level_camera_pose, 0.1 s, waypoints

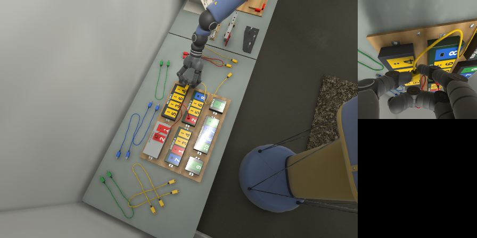R -5 1056 546, -24 79 -57, 84 -13 -52, 0, tips 0 -22 165, 15 8 175, -15 -26 118. Base. Camera 2005, -5 95 32, 100 5 0
R499764387476579443584487448000t500500500i500500500m500500500 B500500500

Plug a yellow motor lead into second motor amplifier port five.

R499761386477579443584487448001t500502499i500494498m500501500
